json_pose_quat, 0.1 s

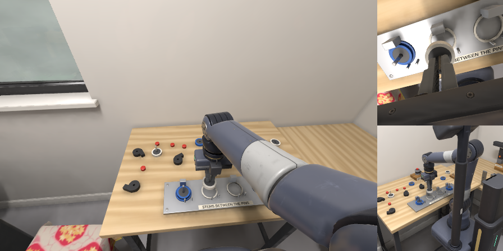R 327 45 114, 0 1 -100, 0 -100 -1, 7. Base. Camera 26 146 584, 78 -7 -62, -9 -100 0
{"arm": {"position": [0.327, 0.045, 0.114], "rotation": [0.003, -1.000, 0.001, 0.001], "gripper": 0.007}, "base": [0.000, 0.000, 0.000]}

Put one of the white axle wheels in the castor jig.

{"arm": {"position": [0.328, 0.038, 0.104], "rotation": [-0.001, -1.000, 0.000, 0.000], "gripper": 0.000}}
